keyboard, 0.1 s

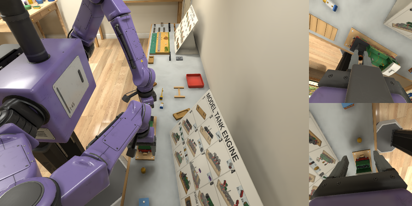R -65 597 359, 0 100 -1, -100 0 4, 76. L -55 600 563, 0 100 -1, 29 -1 -96, 16. Base. Camera 701, -2 69 73, 100 3 0

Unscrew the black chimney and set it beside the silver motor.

L> q6 x16
